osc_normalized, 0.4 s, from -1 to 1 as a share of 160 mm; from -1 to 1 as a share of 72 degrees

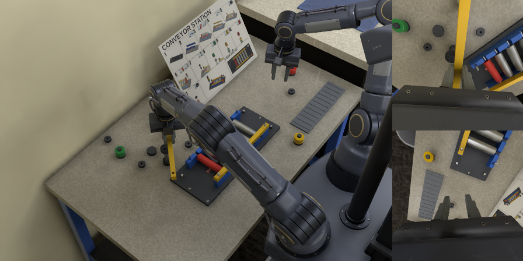R 429 -261 217, 0 1 -100, 90 43 0, 32. L 583 146 142, 0 0 -100, -67 -74 0, 15. Base. Camera -188 850 1447, 43 -47 -77, -76 -65 -3

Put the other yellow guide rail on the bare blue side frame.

[0.000, -0.002, 0.000, 0.000, 0.000, 0.000, 0.42, -0.126, -0.368, -0.030, 0.002, -0.001, -0.223, 1.00, 0.000, 0.000, 0.000]
